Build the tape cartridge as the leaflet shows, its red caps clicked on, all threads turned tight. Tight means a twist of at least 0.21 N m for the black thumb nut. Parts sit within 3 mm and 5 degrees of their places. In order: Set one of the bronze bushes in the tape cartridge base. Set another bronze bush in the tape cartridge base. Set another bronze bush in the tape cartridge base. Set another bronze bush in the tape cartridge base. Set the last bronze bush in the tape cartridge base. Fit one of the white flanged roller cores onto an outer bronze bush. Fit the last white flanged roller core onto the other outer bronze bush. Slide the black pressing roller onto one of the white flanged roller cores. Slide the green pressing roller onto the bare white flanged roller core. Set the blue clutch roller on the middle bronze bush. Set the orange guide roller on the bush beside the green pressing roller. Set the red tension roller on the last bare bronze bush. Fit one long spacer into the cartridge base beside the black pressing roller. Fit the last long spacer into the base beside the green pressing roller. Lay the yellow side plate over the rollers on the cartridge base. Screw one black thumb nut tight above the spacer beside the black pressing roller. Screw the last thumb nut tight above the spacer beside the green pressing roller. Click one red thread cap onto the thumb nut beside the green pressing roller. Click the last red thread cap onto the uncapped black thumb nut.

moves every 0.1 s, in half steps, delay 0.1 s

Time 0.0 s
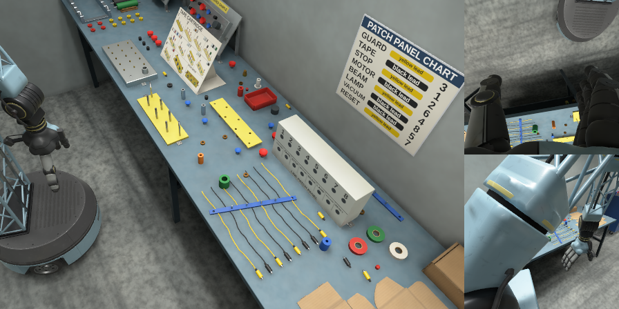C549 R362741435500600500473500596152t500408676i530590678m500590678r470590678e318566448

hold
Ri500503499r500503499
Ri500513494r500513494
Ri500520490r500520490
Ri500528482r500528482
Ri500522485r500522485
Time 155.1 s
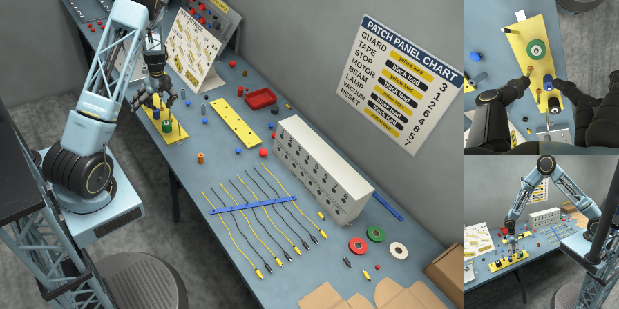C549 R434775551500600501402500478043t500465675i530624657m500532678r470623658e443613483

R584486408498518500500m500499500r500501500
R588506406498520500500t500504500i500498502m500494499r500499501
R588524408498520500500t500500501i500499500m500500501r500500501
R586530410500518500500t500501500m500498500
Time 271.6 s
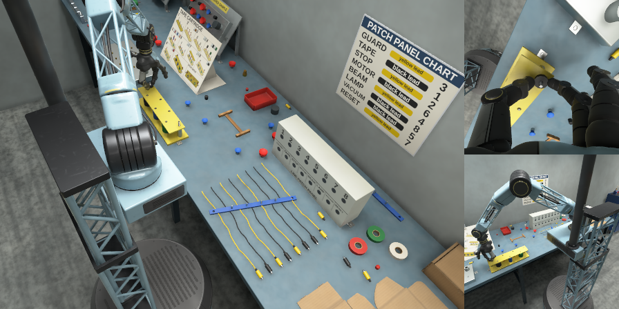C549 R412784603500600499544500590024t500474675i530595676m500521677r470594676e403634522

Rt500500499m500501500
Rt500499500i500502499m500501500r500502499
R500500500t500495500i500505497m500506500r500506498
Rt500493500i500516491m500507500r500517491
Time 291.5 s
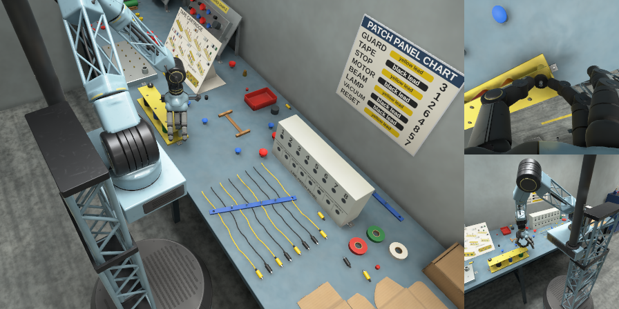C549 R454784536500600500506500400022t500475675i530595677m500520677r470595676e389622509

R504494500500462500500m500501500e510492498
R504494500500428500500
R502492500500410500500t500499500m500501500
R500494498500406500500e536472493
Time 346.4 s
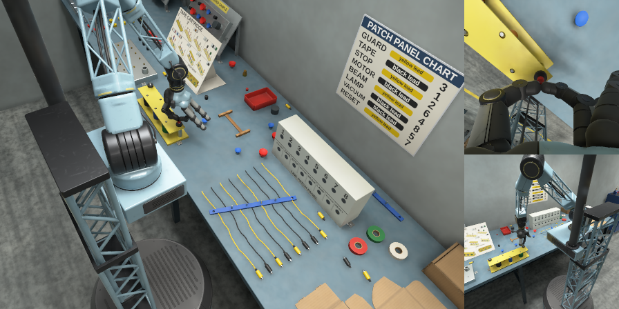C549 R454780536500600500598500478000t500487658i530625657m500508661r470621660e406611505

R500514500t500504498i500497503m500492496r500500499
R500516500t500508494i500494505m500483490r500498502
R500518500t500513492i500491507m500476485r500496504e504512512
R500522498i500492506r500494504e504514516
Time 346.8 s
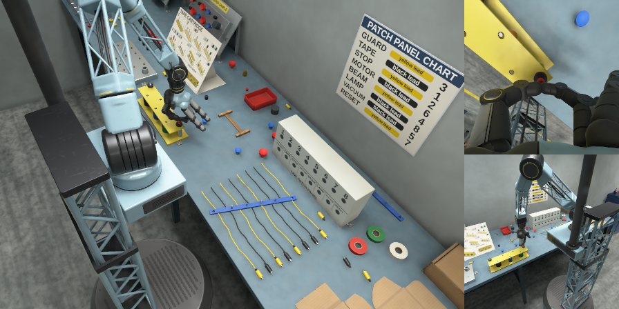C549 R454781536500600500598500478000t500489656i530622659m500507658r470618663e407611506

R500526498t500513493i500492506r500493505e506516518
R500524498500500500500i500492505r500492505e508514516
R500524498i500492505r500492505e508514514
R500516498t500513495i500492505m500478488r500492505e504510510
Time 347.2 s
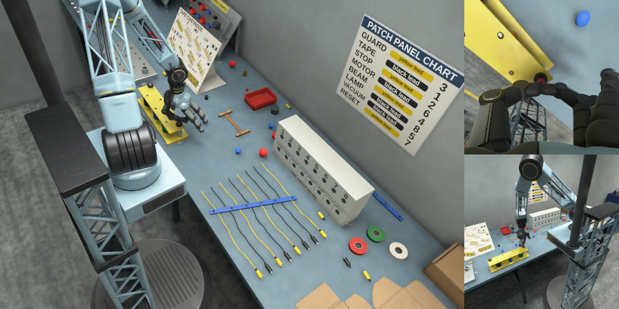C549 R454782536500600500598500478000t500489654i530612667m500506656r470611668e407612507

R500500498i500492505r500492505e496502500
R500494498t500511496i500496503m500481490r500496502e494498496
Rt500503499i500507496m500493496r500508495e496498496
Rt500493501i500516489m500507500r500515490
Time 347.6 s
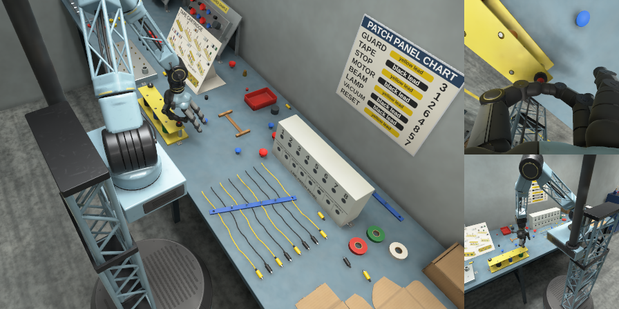C549 R454781536500600500598500478000t500489656i530603672m500506658r470602673e407611506

Rt500490502i500516489m500513502r500516489
R500498500i500513490r500514489
Rt500493502i500508493m500508502r500510492
Ri500504496
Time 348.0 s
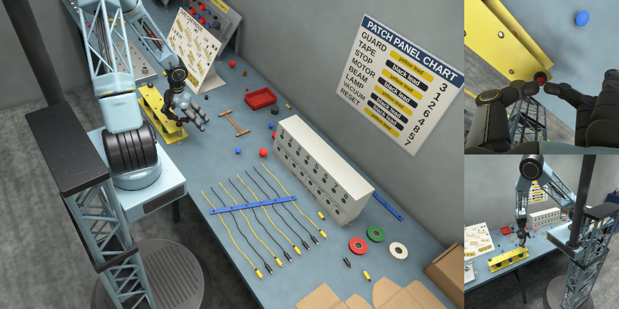C549 R454781536500600500598500478010t500482657i530621661m500516659r470618663e406611506

Rt500499500i500504496r500503497
R500508500
R500522500i500505496
R500526500i500505496
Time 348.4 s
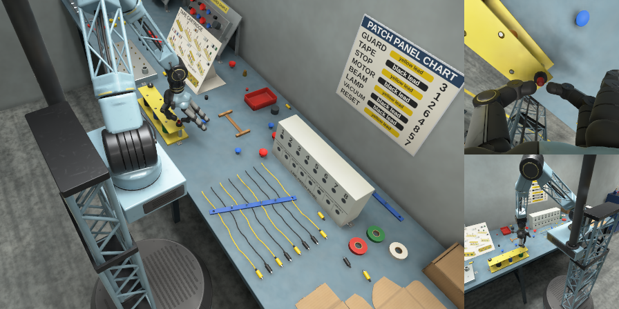C549 R454781536500600500598500478016t500479658i530621660m500518660r470624657e407612506

hold
Ri500501499
hold
hold
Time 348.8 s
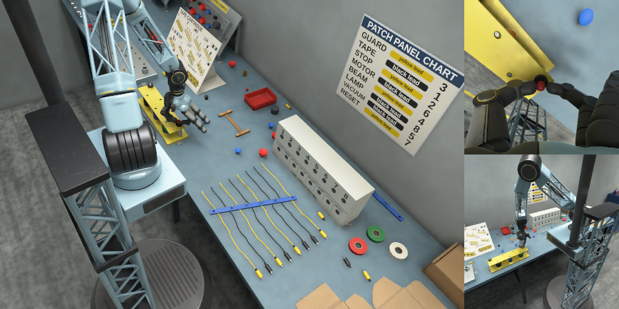C549 R454785536500600500598500478016t500479658i530624658m500518660r470624657e408613508

hold
hold
R502502498
hold
hold
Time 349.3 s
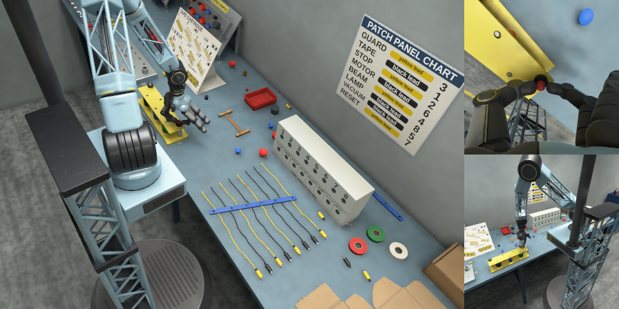C549 R454785536500600500598500478016t500479658i530624658m500518660r470624657e408613508

hold
Rm500496500
R500502500m500495500
Rm500495500
R500500498m500495500
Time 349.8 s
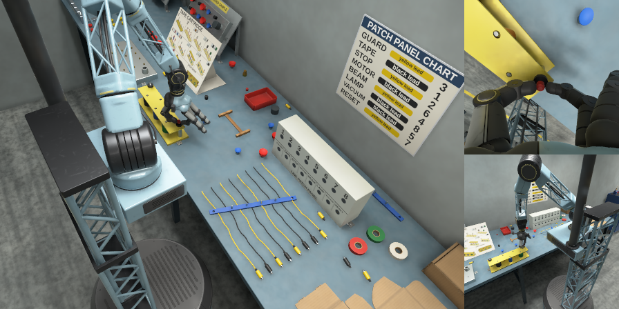C549 R454785536500600500598500478015t500479658i530624658m500517660r470624657e408614509

R500496498i500501499m500499499
R500494500t500502499i500499501m500498498r500497503
R500494500i500496503r500495504
R500494500t500503499i500496504m500497499r500494505
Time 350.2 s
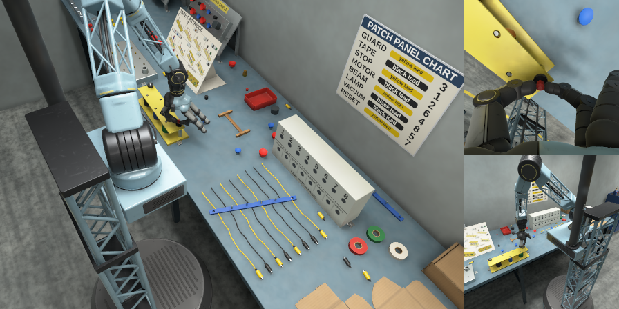C549 R454785536500600500598500478012t500479658i530623659m500514660r470624657e408613508

Ri500496503r500493506
R500496500i500494504
Ri500495504m500496498r500494505
Rt500503499i500494504r500494504
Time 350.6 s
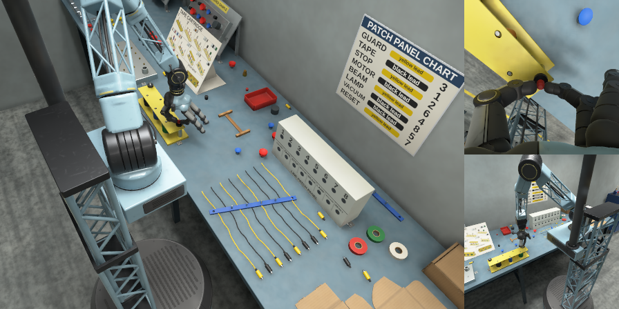C549 R454784536500600500598500478011t500480658i530617663m500514661r470617663e408613508

Rt500502499i500497502m500497498r500497502
R502498500t500501500i500500499m500499500r500501499
R502496500t500499500i500503498m500501500r500504497
hold
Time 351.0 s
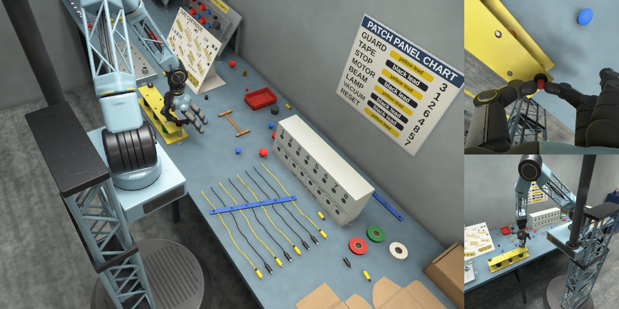C549 R454784536500600500598500478011t500480658i530613666m500514661r470613666e408613508

Rt500499500i500502499m500501500
Rt500498500m500502500
Rt500496500m500504500
Rt500493499i500503498m500508499r500503498
Rt500495499i500506495r500506495
Rt500498500i500507494r500507495
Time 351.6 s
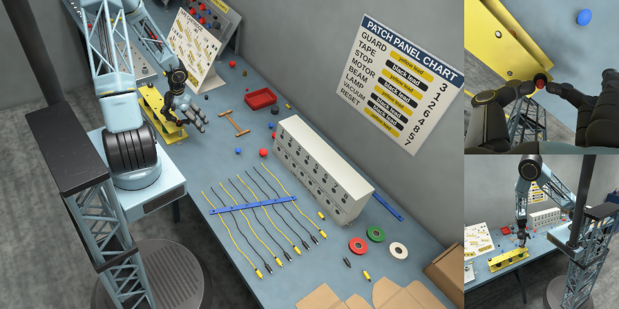C549 R454783536500600500598500478017t500477658i530616664m500517661r470616664e408612507

Rt500501500i500506495r500506495
R500494500
R500490500i500502498
R500482498r500501499
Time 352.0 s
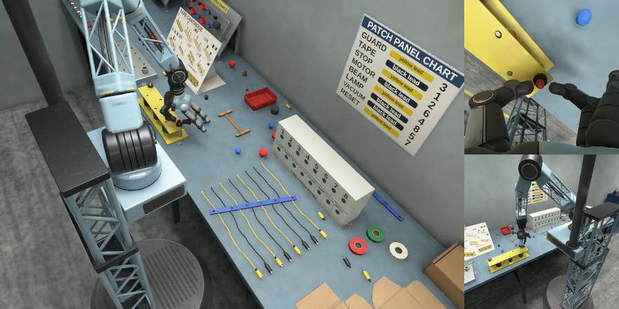C549 R454783536500600500598500478026t500474658i530624658m500523660r470623658e408612507

R502476500500498500500
R508470512500484500500i500501499
R514468524500470500500e500488488
R521462536500454500500e506486488
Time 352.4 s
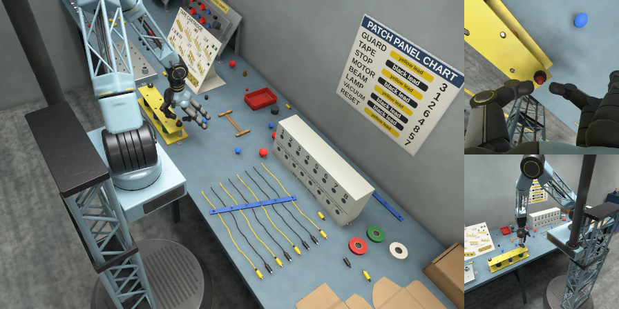C549 R455778537500600500598500482025t500475658i530624657m500523660r470624657e407609504

R525454544500444500500
R529448551500438500500
R531448553500434500500
R531450555500434500500
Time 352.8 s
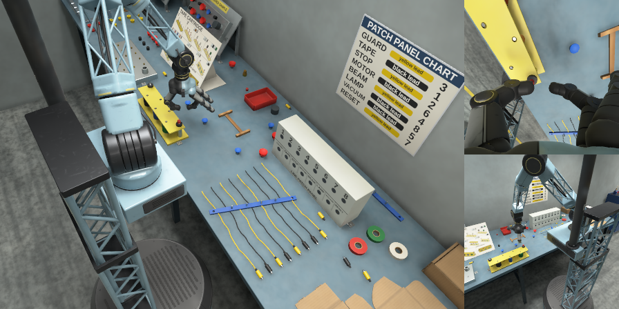C549 R460769545500600500598500520025t500475658i530624657m500523660r470624657e410606501

R531450553500434500500e530488495
R533450553500434500500
R531450555500432500500
R531452555500432500500
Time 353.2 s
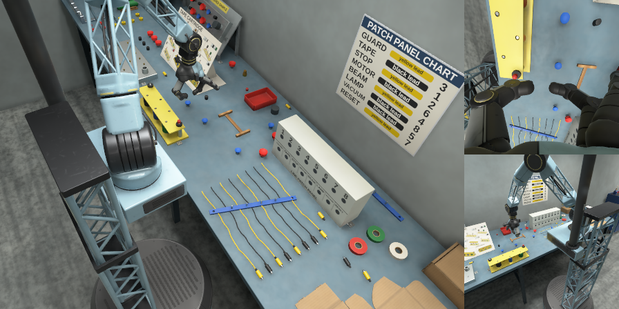C549 R466760555500600500581500559025t500475658i530624657m500523660r470624657e417603500

R531452553500434500500
R531452553500434500500e536494499
R531454553500434500500e534498501
R529458551500438500500e534500503
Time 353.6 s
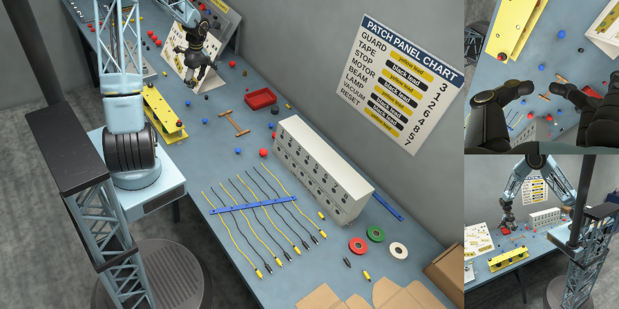C549 R473749568500600500538500592025t500475658i530624657m500523660r470624657e425601499

R527464545502446500500e534500503
R521472534502456500500
R514480526500468500500
R508490514500482500500
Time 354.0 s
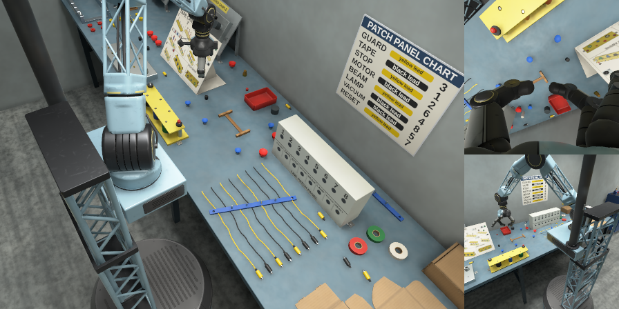C549 R479741577500600500499500600025t500475658i530624657m500523660r470624657e432601499

hold
hold
hold
B501500500
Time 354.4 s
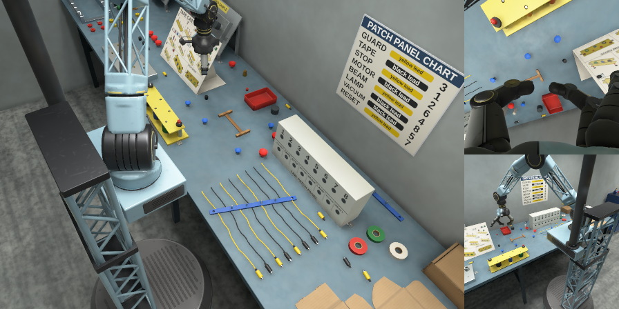C549 R480740579500600500491500600025t500475658i530624657m500523660r470624657e433601500

B510500500
B525500500
B540500501
B548500501
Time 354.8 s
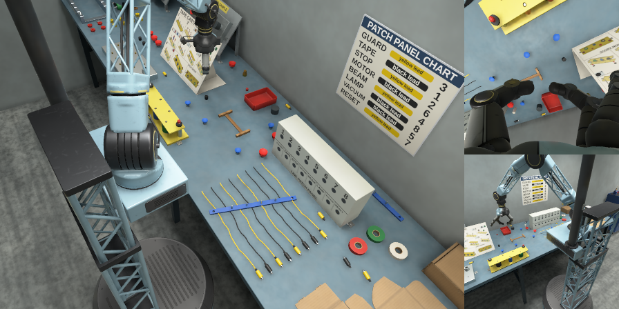C549 R482740581500600500491500600025t500475658i530624657m500523660r470624657e437601502

B548500501
B540500501
B524500501
hold
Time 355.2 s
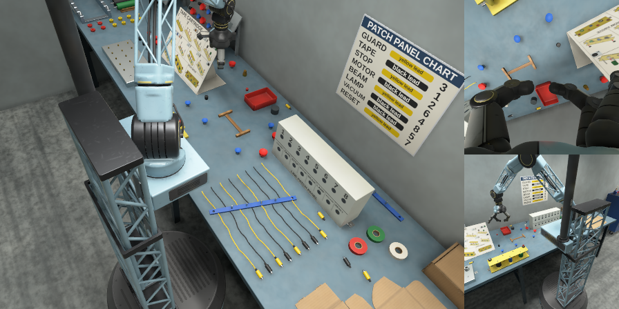C549 R497740591500600500491500600025t500475658i530624657m500523660r470624657e452601513

hold
hold
hold
hold
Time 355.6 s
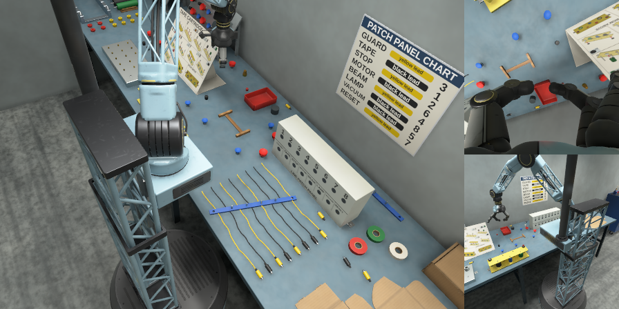C549 R499740593500600500491500600025t500475658i530624657m500523660r470624657e453601514

hold
hold
hold
R510494510500484500500
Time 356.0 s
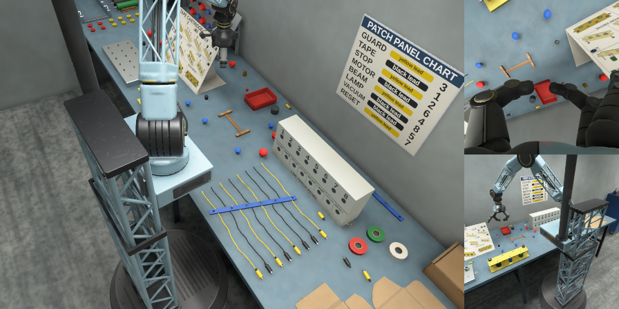C549 R500740593500600500491500600025t500475658i530624657m500523660r470624657e453601514

R522488522500468500500
R533484535500452500500
R539484543500442500500
R543488549500434500500
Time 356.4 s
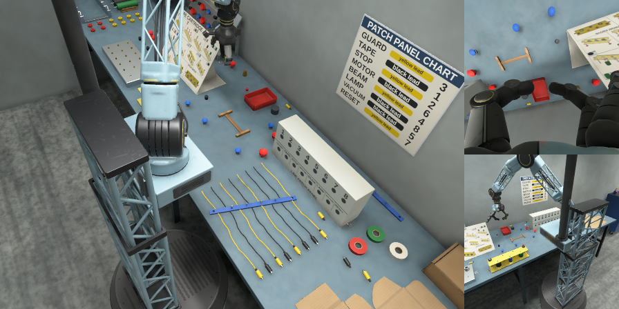C549 R504738597500600500471500596025t500475658i530624657m500523660r470624657e458602515

R545494549500430500500e550526525
R547500551500430500500e550530527
R547498551502430500500e552532525
R549500551502430500500e554534525
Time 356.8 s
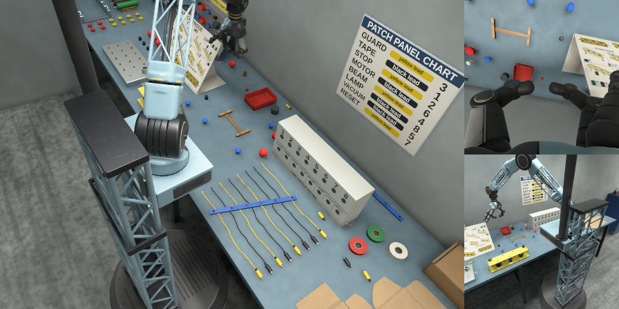C549 R512737606500600499434501575025t500475658i530624657m500523660r470624657e468607520

R549500551502430500500e554536525
R547500551500430500500e554538525
R547502551500428500500e554542525
R547506551502428500500e554546525
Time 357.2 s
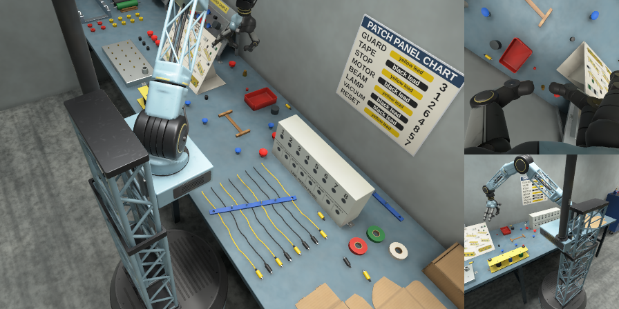C549 R523737618500600500404500527025t500475658i530624657m500523660r470624657e479615525

R547512549502430500500
R543524547502436500500
R537538541502444500500
R524574524502464500500
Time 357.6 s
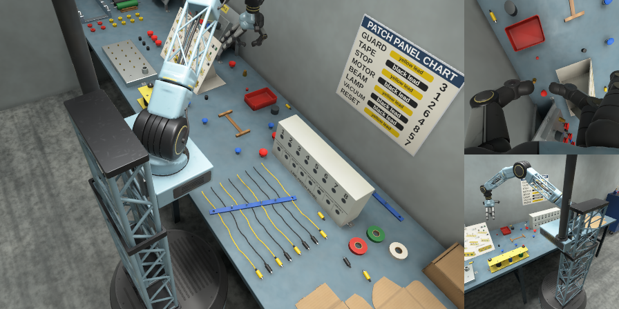C549 R532739628500600500403500478025t500475658i530624657m500523660r470624657e490625531

R508604508
R498624500e507554530
R498624498e503558534
R500624498
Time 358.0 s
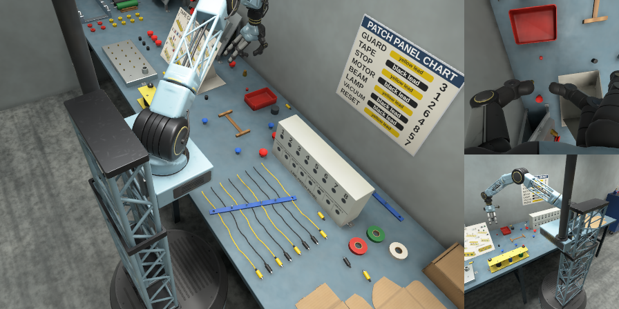C549 R535758632500600500407500462025t500475658i530624657m500523660r470624657e496637536

R500622498
R500614498
R500602500
R500580500
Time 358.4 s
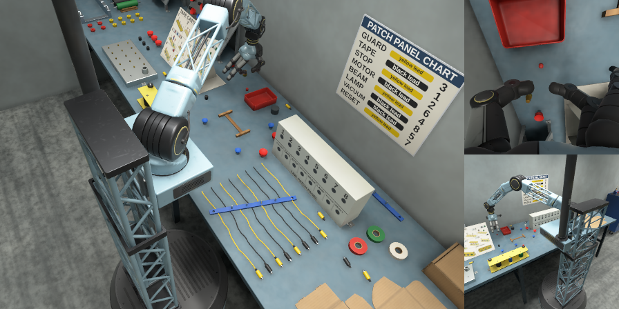C549 R535783631500600500407500463025t500475658i530624657m500523660r470624657e498651542

R500560500
R500530498
R500510498
hold
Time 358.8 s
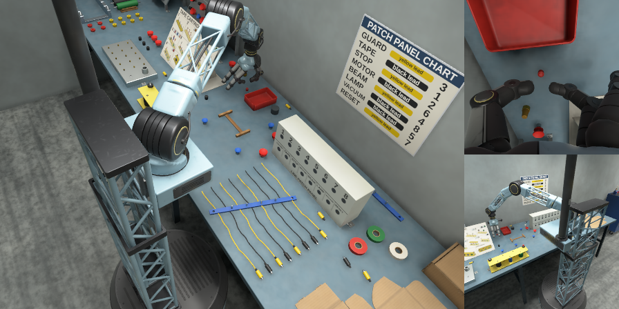C549 R535797632500600500407500463025t500475658i530624657m500523660r470624657e499660545

hold
R500516498
R500534496498500500500
R500552496e498538512
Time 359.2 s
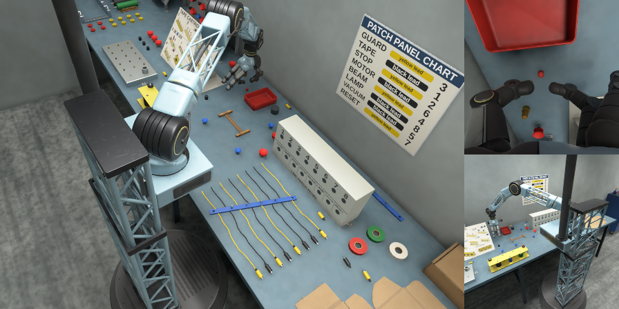C549 R535797631500600500407500463025t500475658i530624657m500523660r470624657e499660545

R500556498t500502500m500498500e498540512
R500546498t500505500m500495500e500532508
R500526500
R500510500t500504500m500495500
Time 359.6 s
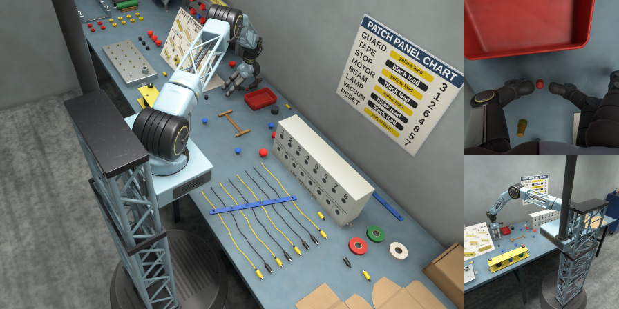C549 R535808631500600499407500463022t500476658i530624657m500522660r470624657e500668547

Rt500503500m500495500
Rt500503500m500495500
Rt500503500m500495500
Rt500499500m500499500
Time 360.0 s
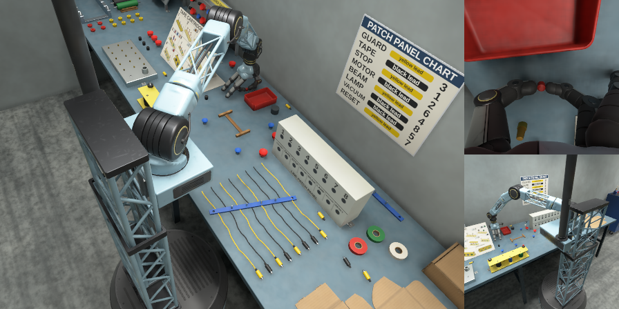C549 R535809631500600500407500463013t500480658i530624657m500516660r470624657e500669548

Rt500500499i500497503m500497498r500497503
Rt500501499i500493506m500496498r500493506
Rt500503499i500493506m500495498
Ri500492506r500492506
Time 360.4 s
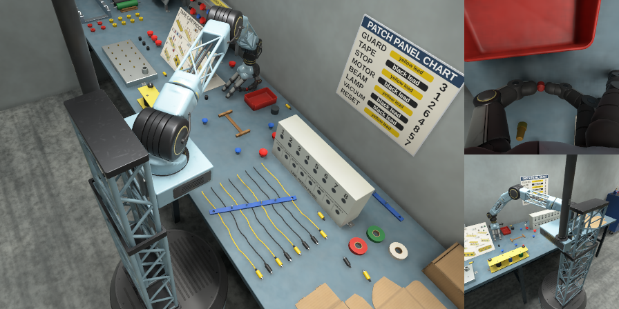C549 R535809631500600500407500463011t500480657i530621660m500515659r470621660e500669548

Ri500492506r500492506
R502500500
Ri500492506r500492506
R502498500
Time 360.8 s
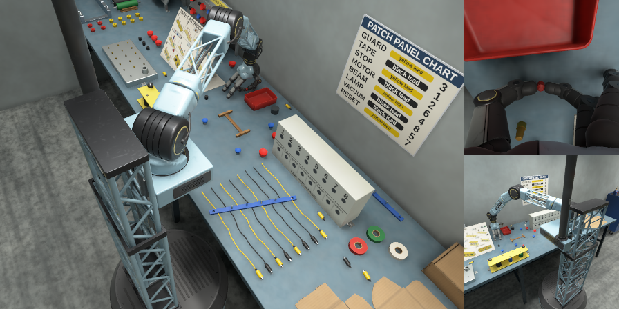C549 R535809631499600499407499462011t500480657i530617663m500515660r470617663e500669547

R502496500i500492505r500492506
R502494500i500492505r500492505
R502490500i500492505r500492505
R502480500i500492505
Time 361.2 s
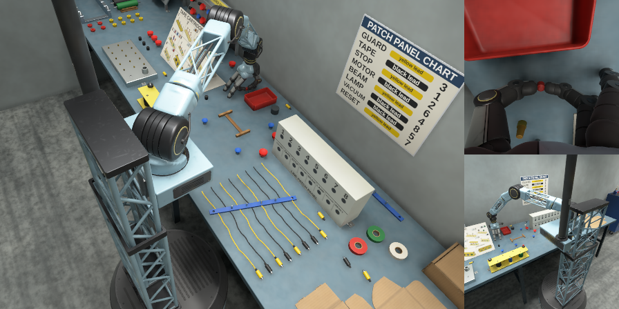C549 R535808631499600499407499463011t500480657i530611667m500515660r470611667e500668547

R502458500i500492505r500492505
R500432500i500493504r500493504
R500404502
R500386500
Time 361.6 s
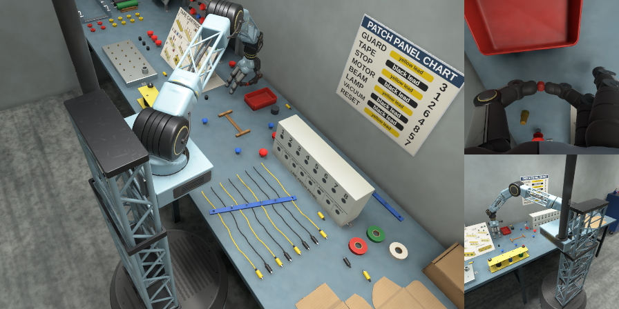C549 R535798631500600500407500463011t500480657i530602673m500515660r470603673e499662546

R502376500e484424476
R502374500e483426472
R500374500e485432472
R500374500e489436470
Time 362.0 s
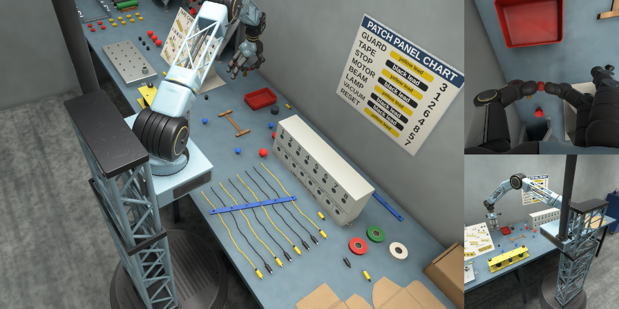C549 R535772631500600500407500463011t500480657i530600674m500515660r470601673e497646540

R500374500e489440470
R494380496e487442470
R465418469e473428463
R429464439e459418457
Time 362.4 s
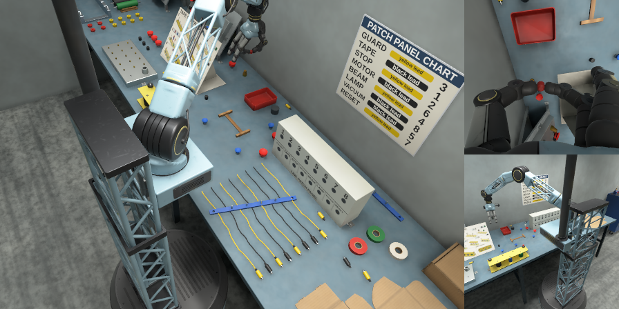C549 R534748630500600500407500463011t500480657i530600674m500515660r470601673e494633534

R399502432e447426461
R389518442500498500500e445444471
R385530456e444462483
R383530462e444472489
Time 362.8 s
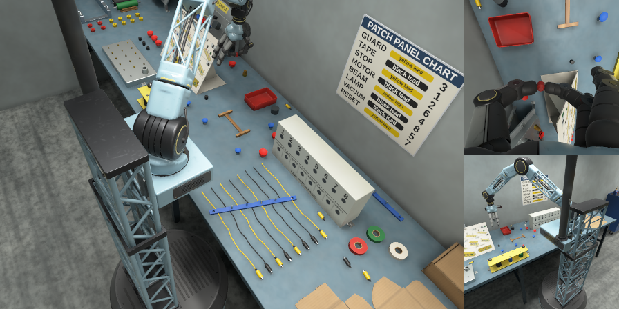C549 R514748618500600501408501462011t500480657i530600674m500515660r470601673e484617526

R381530468e444480495
R378530472498498500500e444486499
R378532478e442492503
R378534480e442496505
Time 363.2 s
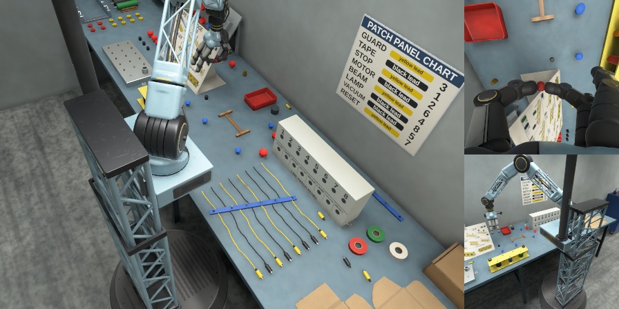C549 R489755612501600500408501461011t500480657i530600674m500515660r470601673e472612525

R378534482500498502500e442502507
R378534484e440504507
R378534486
R376534488
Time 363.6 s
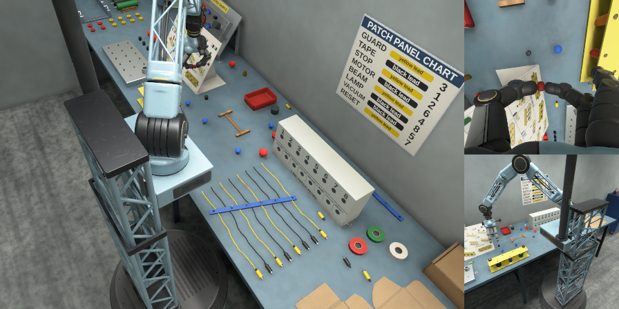C549 R464762609500600500408500460011t500480657i530600674m500515660r470601673e460612526

R378536490500498500500
R378536490
R378538492e430524513
R380538492e428528513
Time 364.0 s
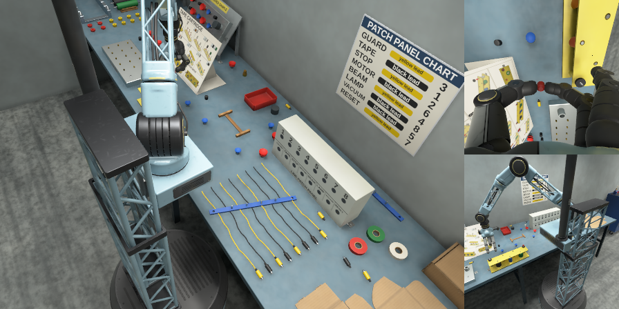C549 R439769607501600500408500460011t500480657i530600674m500515660r470601673e446615528

R388538494500498502500e434530511
R400536494
R422530497
R444522497
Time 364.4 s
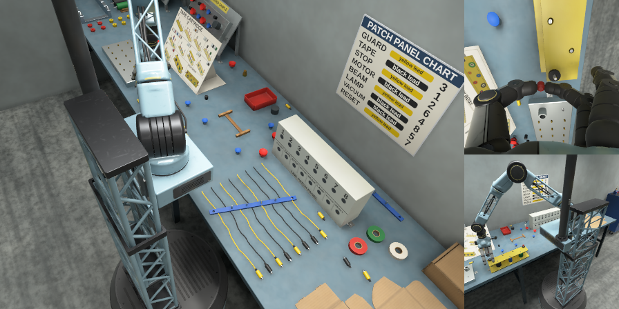C549 R418776607500600500409500459011t500480657i530600674m500515660r470601673e432621531

R470512499
hold
hold
hold
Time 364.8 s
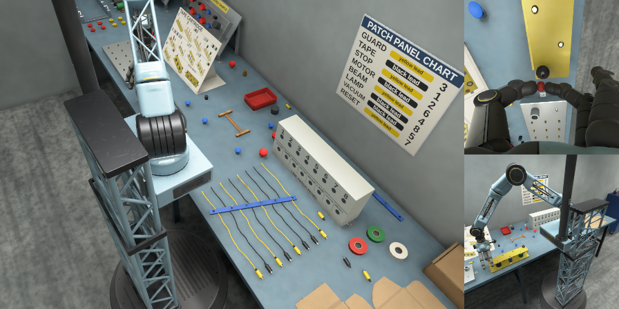C549 R411780606500600500409500459011t500480657i530600674m500515660r470601673e428624532

hold
R500500492
R502502486500498500500
R502502482
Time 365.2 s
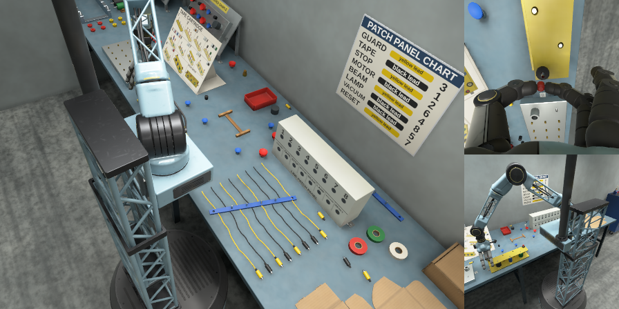C549 R411780606500600500409500459011t500480657i530600674m500515660r470601673e428624532

R502502484
R500504490
R500504496
R500506500
